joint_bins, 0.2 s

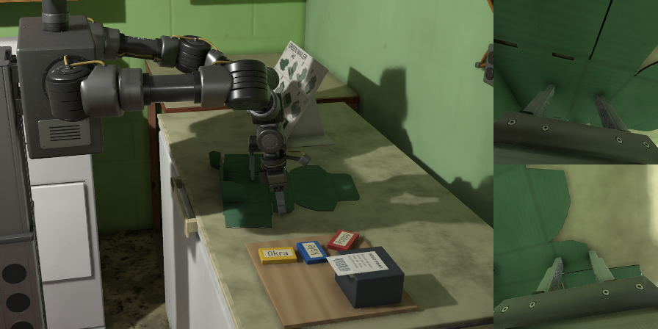R joints 94 13 -124 83 -53 -2 -4, 605 -144 17, 18 1 -98, -24 -97 -6, 50. L joints 81 6 -100 49 -63 21 32, 622 39 18, -10 -41 -91, 97 -25 0, 77. Torso joints 841. Base. Camera 43 -1754 870, 25 88 -40, 96 -27 1

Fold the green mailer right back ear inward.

133 128 131 135 124 126 133 115 128 128 128 128 128 128 128 181 128 128 128 128
